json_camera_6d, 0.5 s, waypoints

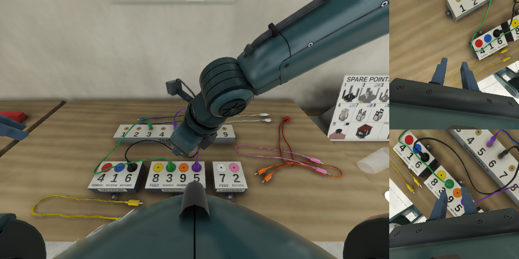R -36 44 344, -37 48 80, 51 -61 60, 30. L -419 2 307, 22 48 85, 75 47 -46, 30. Base. Head 0 46. Camera 433, 0 -70 -72
{"right": {"position": [-0.036, 0.044, 0.344], "rotation": [-0.773, -0.635, 0.017, 0.514, -0.609, 0.604], "gripper": 0.030}, "left": {"position": [-0.419, 0.002, 0.307], "rotation": [0.626, -0.737, 0.257, 0.749, 0.475, -0.462], "gripper": 0.030}, "base": [0.000, 0.000, 0.000], "head": [0.000, 0.798]}

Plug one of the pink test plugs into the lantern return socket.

{"right": {"position": [-0.008, 0.038, 0.342], "rotation": [-0.799, -0.596, 0.078, 0.513, -0.608, 0.606], "gripper": 0.030}, "left": {"position": [-0.419, 0.003, 0.307], "rotation": [0.626, -0.736, 0.258, 0.749, 0.475, -0.461], "gripper": 0.030}, "base": [0.000, 0.000, 0.000], "head": [0.002, 0.797]}
